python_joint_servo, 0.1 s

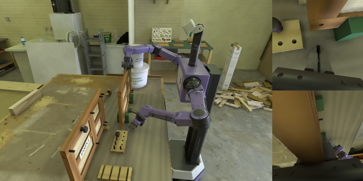R joints 112 19 83 72 95 94 114, 554 13 284, 0 38 -92, -100 0 0, 28. L joints 66 90 96 123 54 53 8, 480 343 44, 49 -17 -85, -32 -95 0, 8. Torso joints 787. Base. Camera 358 1207 866, 9 -86 -51, -99 -10 0
right.servo_j([1.959, 0.333, 1.443, 1.255, 1.662, 1.648, 1.985])
right.gripper.move(0.028)
left.servo_j([1.154, 1.571, 1.671, 2.152, 0.947, 0.922, 0.136])
left.gripper.move(0.008)
torso.move(0.787)
base.move(0.000, 0.000, 0.000)

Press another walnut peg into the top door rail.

right.servo_j([1.934, 0.336, 1.442, 1.255, 1.664, 1.626, 1.984])
right.gripper.move(0.018)
left.servo_j([1.199, 1.634, 1.703, 2.174, 1.109, 0.967, -0.084])
left.gripper.move(0.000)
torso.move(0.786)
